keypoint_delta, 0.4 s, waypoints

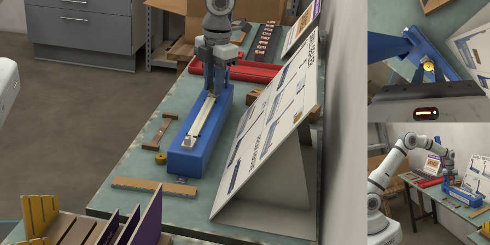R 93 508 1135, 0 100 0, 63 0 -78, 25. Base. Camera 592, 2 47 88, 100 -4 0

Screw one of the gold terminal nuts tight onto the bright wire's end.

R501500498472500489527500514 B500500500
